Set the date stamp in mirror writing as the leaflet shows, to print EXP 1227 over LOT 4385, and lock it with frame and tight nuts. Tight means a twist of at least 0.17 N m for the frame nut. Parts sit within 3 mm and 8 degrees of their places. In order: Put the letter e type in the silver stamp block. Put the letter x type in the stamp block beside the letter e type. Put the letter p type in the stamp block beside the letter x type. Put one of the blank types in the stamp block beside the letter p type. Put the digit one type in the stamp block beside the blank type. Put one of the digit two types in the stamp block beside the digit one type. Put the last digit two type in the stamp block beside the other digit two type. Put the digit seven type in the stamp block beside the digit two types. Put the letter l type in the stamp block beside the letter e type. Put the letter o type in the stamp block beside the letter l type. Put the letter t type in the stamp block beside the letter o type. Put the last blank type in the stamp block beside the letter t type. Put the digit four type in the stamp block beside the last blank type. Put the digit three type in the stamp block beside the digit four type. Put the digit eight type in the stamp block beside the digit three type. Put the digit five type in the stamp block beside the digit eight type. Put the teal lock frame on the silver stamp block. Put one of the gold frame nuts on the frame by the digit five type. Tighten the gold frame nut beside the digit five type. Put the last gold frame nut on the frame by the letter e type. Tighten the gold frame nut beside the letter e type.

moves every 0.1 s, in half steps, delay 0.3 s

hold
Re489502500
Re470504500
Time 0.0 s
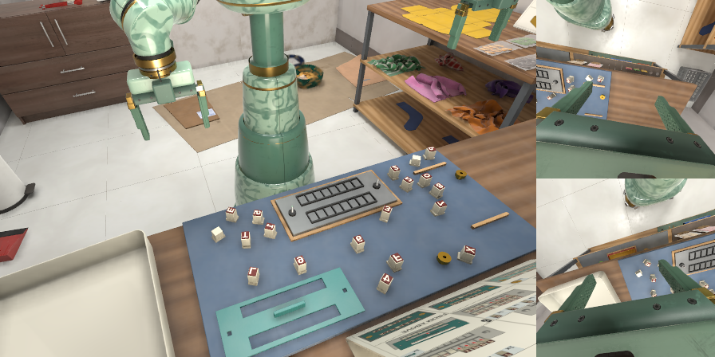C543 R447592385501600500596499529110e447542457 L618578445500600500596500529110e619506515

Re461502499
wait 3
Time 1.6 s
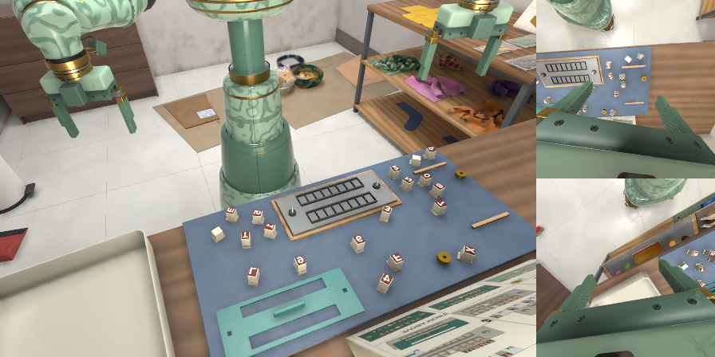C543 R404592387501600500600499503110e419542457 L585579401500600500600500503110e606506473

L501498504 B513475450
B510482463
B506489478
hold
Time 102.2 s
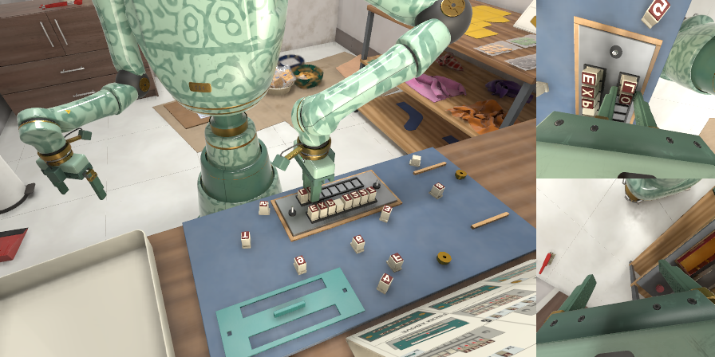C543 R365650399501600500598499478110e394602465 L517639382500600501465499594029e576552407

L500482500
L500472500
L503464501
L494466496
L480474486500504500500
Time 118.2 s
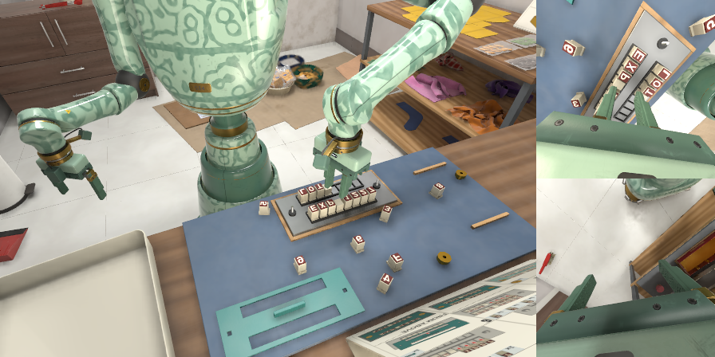C543 R365650399501600500598499478110e394603465 L530629373500600501430499571032e582543413

L526500412499414498500
L526502412499414498500
L526504412497414499500
L527506414497414499500
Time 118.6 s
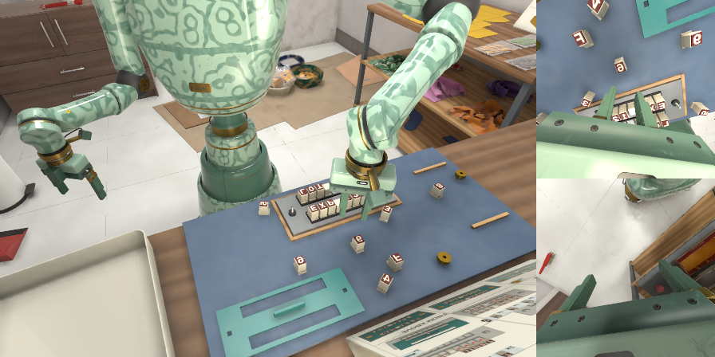C543 R365650399501600500598499478110e394603465 L536629354499600501401499514032e578548408

L528508416499414498500
L525510421499420498500
L517512441499442496500
L511512464499464496500
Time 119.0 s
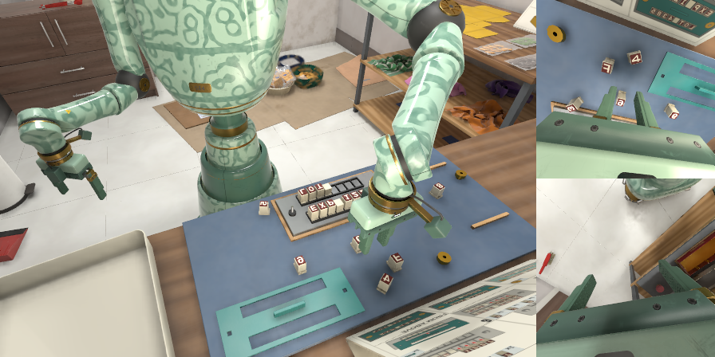C543 R365650399501600500598499478110e394603465 L542630335498600501413499452032e570553400

L505506483497484499500
L502500495497496499500
L502500499
hold
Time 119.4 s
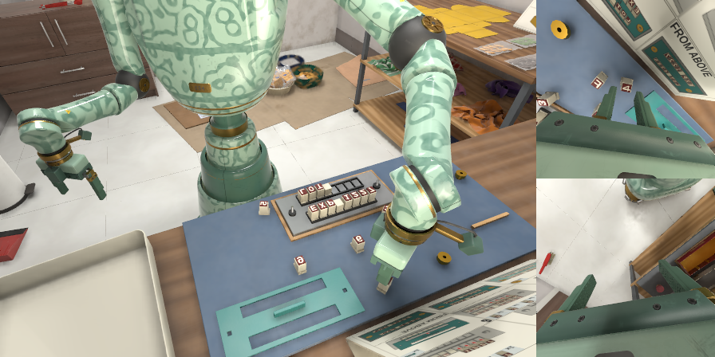C543 R365651399501600500598499478110e394603465 L546633324499600501438500422032e560557392

hold
L498516501
L498532501
L498538501
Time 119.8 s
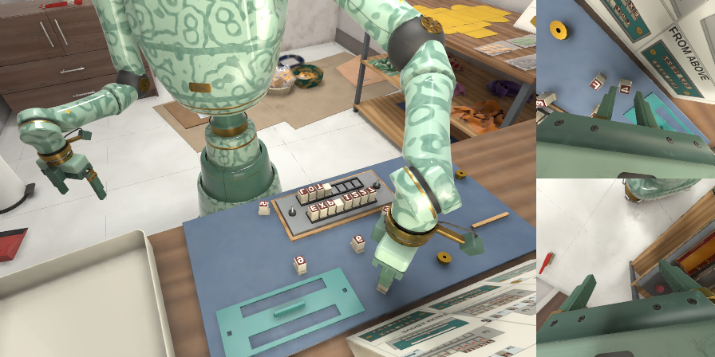C543 R365651399501600500598499478110e394603465 L546633324500600500438500422032e560557392

L501532502
L501522502
L501510502500500500480
hold
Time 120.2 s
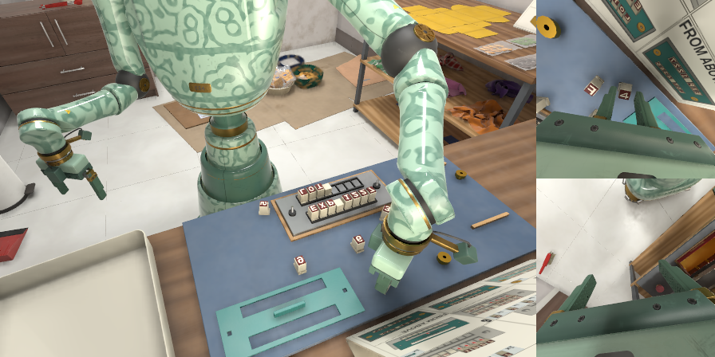C543 R365651399501600500598499478110e394603465 L546639324500600500438500422032e557560391

hold
hold
L500496500498500501492
L500486500
L500472500
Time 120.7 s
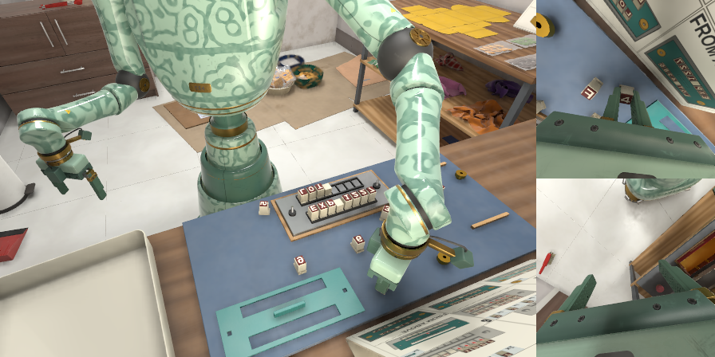C543 R365651399501600500598499478110e394603465 L546641324499600500438500422019e556561391

L502458499
L499450503500502500500
L498458513502510499500
L495474527502524499500
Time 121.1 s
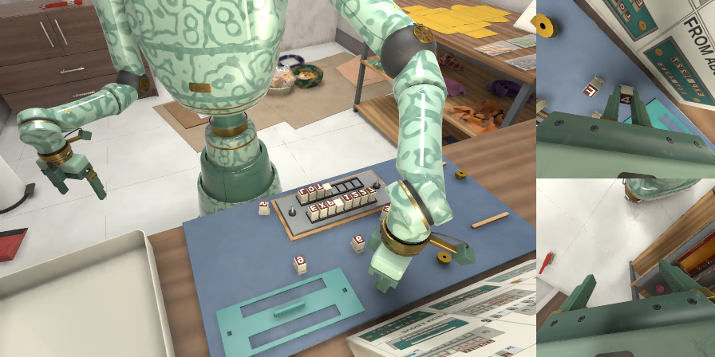C543 R365651399501600500598499478110e394603465 L546639324499600499438499422019e558560392

L488482551500550500500
L485484573500572500500
L484486586501582502500
L481490591503586501500
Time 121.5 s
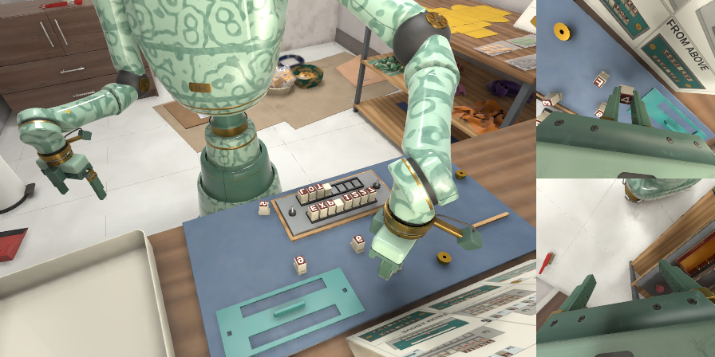C543 R365651399501600500598499478110e394603465 L545630327500600499431500428019e563556394

L479492592503588501500
L479494592503588501500
L479496592503590501500
L480498594502590499500
